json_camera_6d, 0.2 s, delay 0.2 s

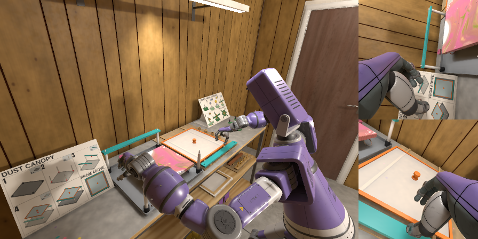R 306 158 1300, -15 91 38, -71 -37 60, 48, tips 15 15 124, 23 78 125, 7 78 125, -10 40 66. L -248 225 750, -67 63 38, 6 57 -82, 38, tips 15 -20 125, 24 -73 126, 7 -73 125, -10 -40 66. Base. Camera 1644, 1 -92 -40
{"right": {"position": [0.306, 0.158, 1.300], "rotation": [-0.685, 0.186, -0.704, -0.713, -0.367, 0.597], "gripper": 0.048, "thumb": [0.015, 0.015, 0.124], "index": [0.023, 0.078, 0.125], "middle": [0.007, 0.078, 0.125], "ring": [-0.010, 0.040, 0.066]}, "left": {"position": [-0.248, 0.225, 0.750], "rotation": [0.738, 0.527, 0.422, 0.065, 0.567, -0.821], "gripper": 0.038, "thumb": [0.015, -0.020, 0.125], "index": [0.024, -0.073, 0.126], "middle": [0.007, -0.073, 0.125], "ring": [-0.010, -0.040, 0.066]}, "base": [0.000, 0.000, 0.000]}

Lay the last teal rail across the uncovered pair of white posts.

{"right": {"position": [0.314, 0.194, 1.307], "rotation": [-0.686, 0.182, -0.704, -0.715, -0.348, 0.607], "gripper": 0.048, "thumb": [0.015, 0.015, 0.124], "index": [0.023, 0.078, 0.125], "middle": [0.007, 0.078, 0.125], "ring": [-0.010, 0.041, 0.066]}, "left": {"position": [-0.248, 0.225, 0.750], "rotation": [0.737, 0.527, 0.422, 0.065, 0.567, -0.821], "gripper": 0.038, "thumb": [0.015, -0.020, 0.125], "index": [0.023, -0.072, 0.126], "middle": [0.007, -0.073, 0.125], "ring": [-0.010, -0.040, 0.066]}, "base": [0.000, 0.000, 0.000]}
